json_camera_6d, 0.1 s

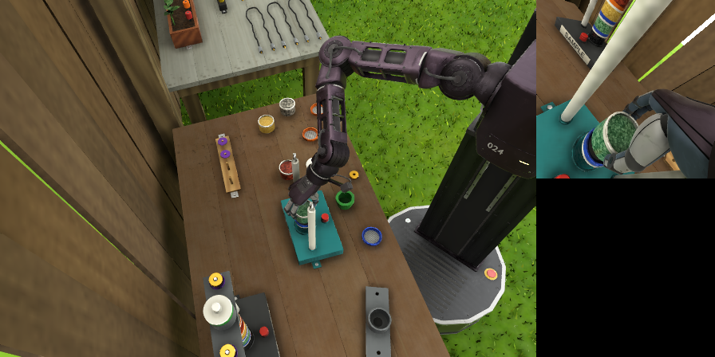R 100 86 1086, 11 55 83, -89 43 -17, 52, tips 13 7 104, 20 72 105, 5 72 105, -8 34 48, -18 34 44. Base. Camera 1099, -10 -54 -83
{"arm": {"position": [0.100, 0.086, 1.086], "rotation": [0.451, 0.718, -0.531, -0.886, 0.432, -0.169], "gripper": 0.052, "thumb": [0.013, 0.007, 0.104], "index": [0.020, 0.072, 0.105], "middle": [0.005, 0.072, 0.105], "ring": [-0.008, 0.034, 0.048], "little": [-0.018, 0.034, 0.044]}, "base": [0.000, 0.000, 0.000]}

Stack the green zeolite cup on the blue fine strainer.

{"arm": {"position": [0.102, 0.087, 1.090], "rotation": [0.451, 0.718, -0.531, -0.886, 0.431, -0.170], "gripper": 0.037, "thumb": [0.013, 0.019, 0.104], "index": [0.020, 0.066, 0.105], "middle": [0.005, 0.065, 0.104], "ring": [-0.008, 0.034, 0.049], "little": [-0.018, 0.034, 0.044]}, "base": [0.000, 0.000, 0.000]}
